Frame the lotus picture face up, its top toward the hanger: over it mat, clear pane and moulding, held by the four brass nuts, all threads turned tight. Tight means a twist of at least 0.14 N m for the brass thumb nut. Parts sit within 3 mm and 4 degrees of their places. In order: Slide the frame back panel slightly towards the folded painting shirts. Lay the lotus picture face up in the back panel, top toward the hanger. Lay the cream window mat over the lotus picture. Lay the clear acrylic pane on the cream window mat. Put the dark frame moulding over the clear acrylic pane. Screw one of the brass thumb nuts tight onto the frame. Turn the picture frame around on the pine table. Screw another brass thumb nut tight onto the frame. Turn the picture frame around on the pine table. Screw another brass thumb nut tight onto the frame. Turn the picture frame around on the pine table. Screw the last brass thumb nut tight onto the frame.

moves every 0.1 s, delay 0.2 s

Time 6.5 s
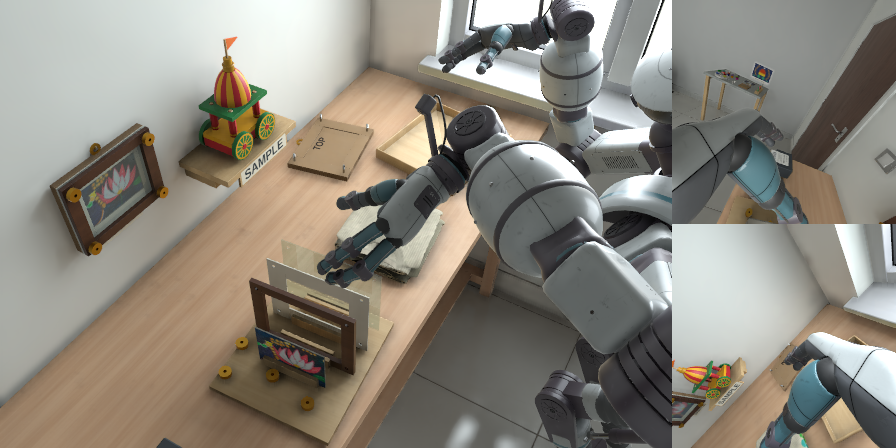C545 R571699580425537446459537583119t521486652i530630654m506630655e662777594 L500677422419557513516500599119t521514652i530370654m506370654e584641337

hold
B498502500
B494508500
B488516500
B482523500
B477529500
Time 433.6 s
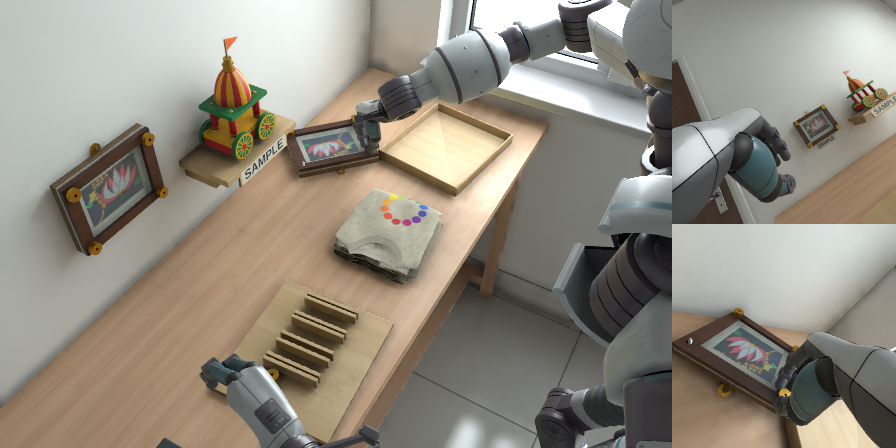C545 R519764593498600504470496595014t521540652i533569652m507579655e637672581 L459718381445564553547577456024t521465653i530420655m506420655e568664258

R492485505498508500500t500490501i501515502m501509499e490494500
R491491505498511501500t500488501i501517502m501510500
R490496507499513501500t500488501i500516501m501511500
R489498507500513501500t500488500i500514501m501511500
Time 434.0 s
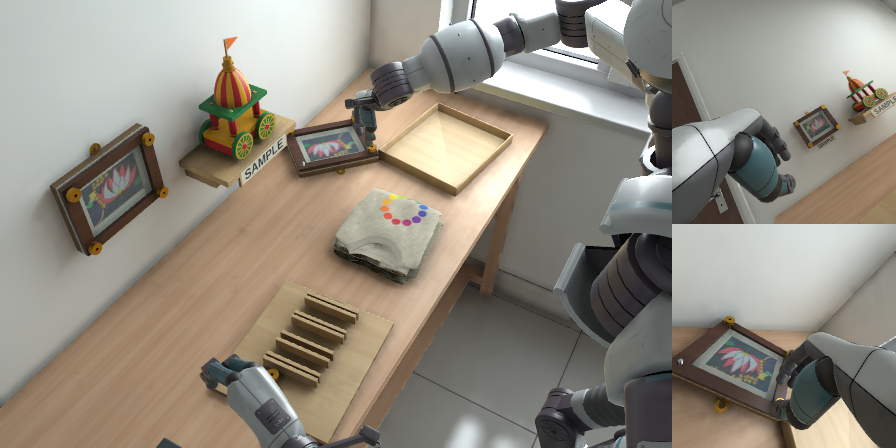C545 R517758594499600501480499598031t521532653i533581653m508586654e634670581 L459718381445564553547576456024t521465653i530420655m506420655e567664258

R489499507501513501500t501488500i500513501m500511500
R489500506501514502500t501488500i500512500m500511500
R489501506500514502500t500488500i500512500m500511500
R488501506500514501500t500488500i500511500m500511500e477502494
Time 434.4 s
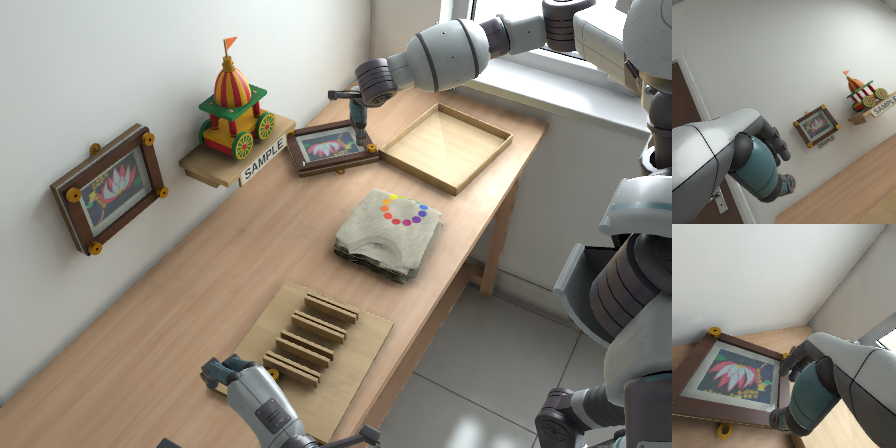C545 R512757597497600501500499600062t521518653i534599655m509600655e626671580 L459718381445564553547576456024t521465653i530420655m506420655e568664258

R488501506501513501500t500488500i500511500m500511500
R488502505502513501500t500488500i500511500m500511500
R488503505502514501500t500488500i500511500m500511500
R487503504501514501500t500489500i500510500m500511500
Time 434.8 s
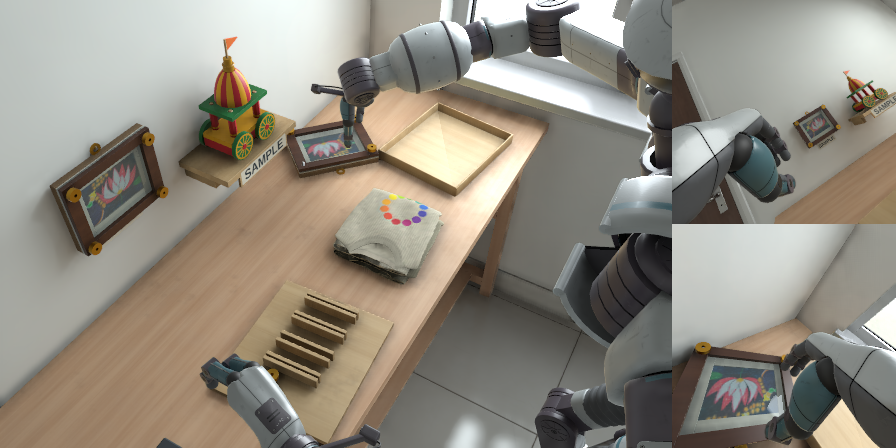C545 R507758600494600502520500598090t521503653i534613655m509614655e617673577 L459718381445564553547576456024t521465653i530420655m506420655e568664258

R486503505501513501500t500490499m500511500
R487503504502513501500t500493499i500505500
R487503503502512501500i500505499
R489503503501511501500e478502490
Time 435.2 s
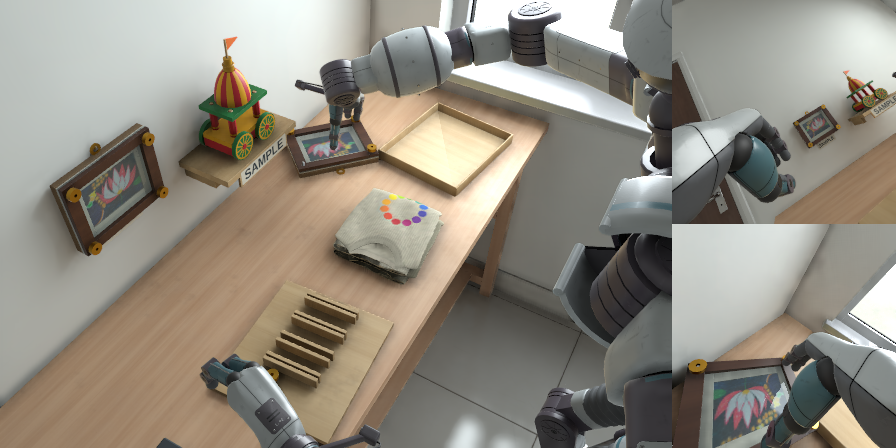C545 R502759602493600504539499592118t521489653i534625655m509628655e607676573 L459718381445564553547576456024t521465653i530420655m506420655e568664258

R490502503501510501500
R493501503501507501500
R495502501501505500500
hold
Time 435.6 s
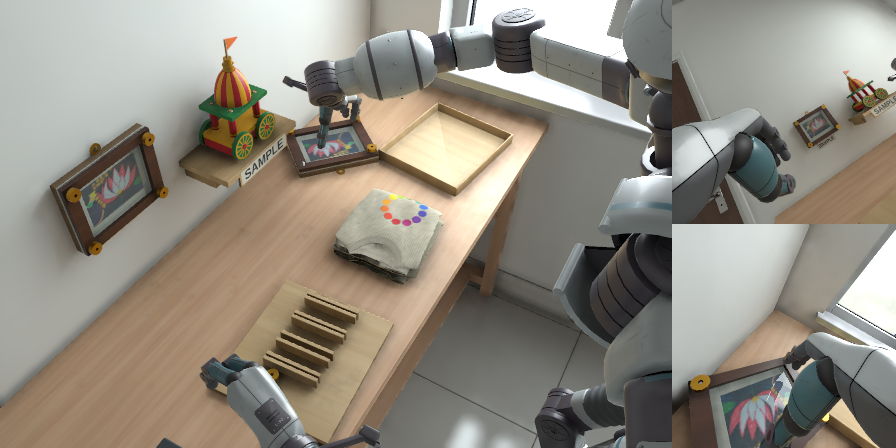C545 R497760603493599507553498584119t521486652i534630654m509630655e598678569 L459718381445564553547576456024t521465653i530420655m506420655e568664258

R498500500
hold
hold
R500503499
R500507499
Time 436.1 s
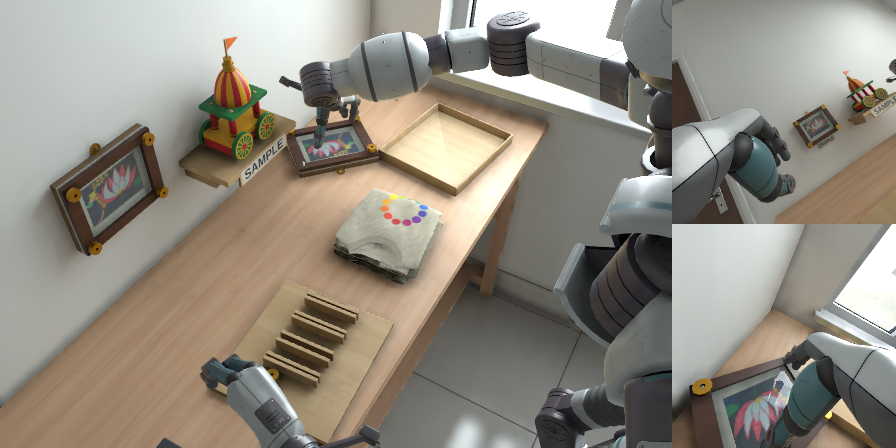C545 R496761604493599508556498583119t521486652i534630654m509630655e595679567 L459718381445564553547576456024t521465653i530420655m506420655e568664258

R500513498
R500516498500499501500
R501516498500496500500
R503513500500493500500
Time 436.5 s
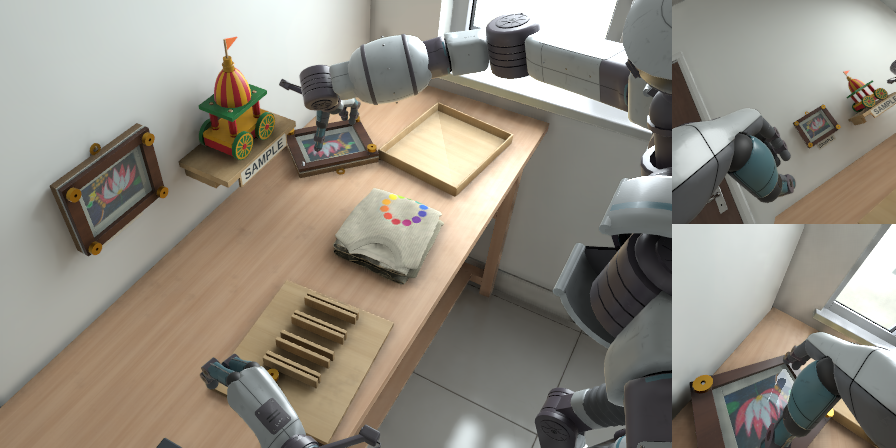C545 R496764603493599508556498583119t521486652i534630654m509630655e595681566 L459718381445564553547576456024t521465653i530420655m506420655e568664258

R503508501500489500500
R503504501500486500500e516495509
R501501500500483500500e517493510
R500500501500482501500
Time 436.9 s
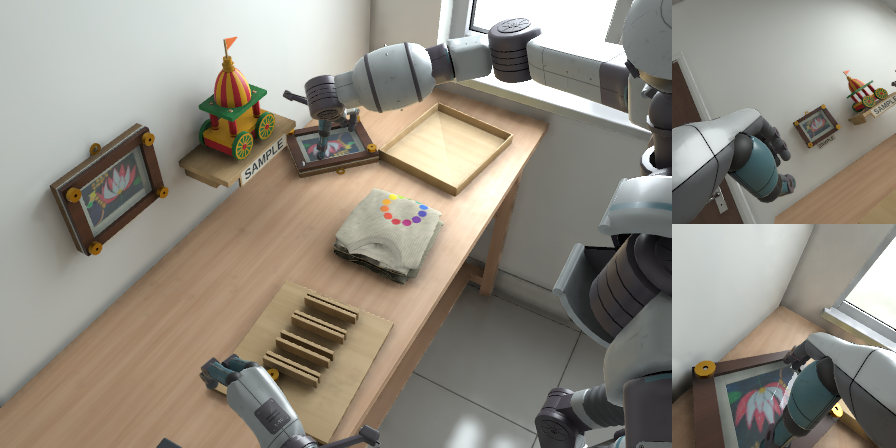C545 R497769603492599507548498588119t522486652i534630654m509630655e598682567 L459718381445564553547576456024t521465653i530420655m506420655e568664258

R500501501499482501500
R502501503499482500500
R503501504499482500500t497498499
R504501504500482500500i501502499e522493509
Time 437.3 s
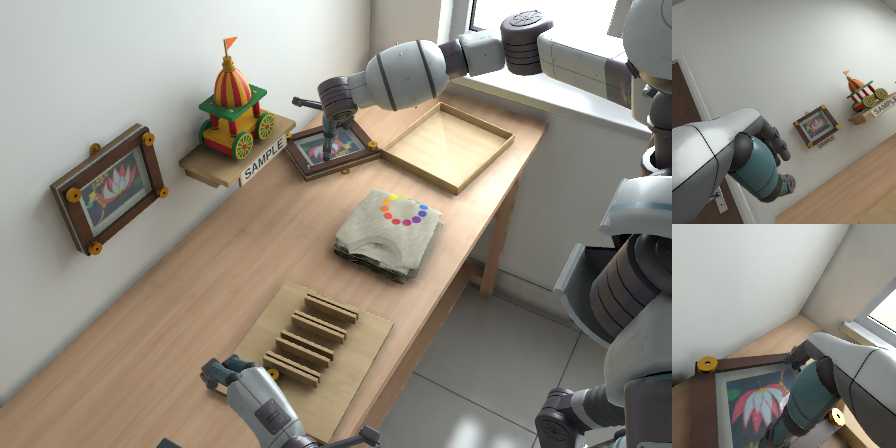C545 R497769603491599505525497597119t523487652i533629654m509630655e605680571 L459718381445564553547577456024t521465653i530420655m506420655e568664258

R504501503499481501500t496497499e522492509
R503501501499481501500e521493508
R503501500499482500500t497498499i501504499
R502502498499482500500t498498498i502506498
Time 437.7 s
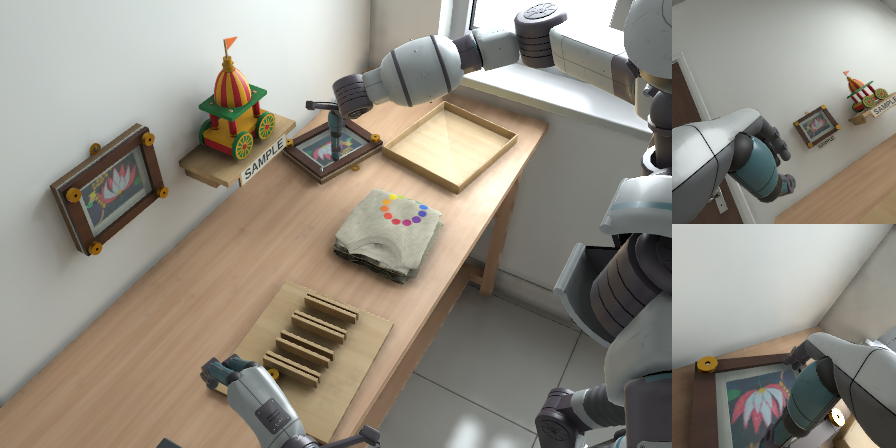C545 R498769604490599503499497600119t522487652i533627655m509630655e613677575 L459718381445564553547577456024t521465653i530420655m506420655e567664258

R500502498499482500500
R499502497499482500500t497497498i501505498
R498501496499482500500t501496499
R498501496500482499500t503496499i501503499e509494504
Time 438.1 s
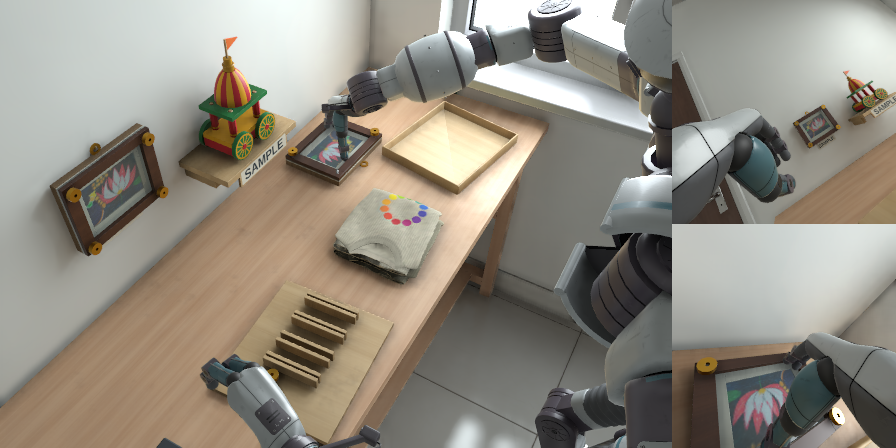C545 R499769604490599500473497596119t521488651i534630654m509630655e620676577 L459718381445564553547577456024t521465653i530420655m506420655e567664258

R497501495500482499500t503497499e506493503
R495501493500482498500t502499499e504494502
R494501493500482498500t496501500i500498501e502495501
R494501493500482498500t495503500i500497501e500496501
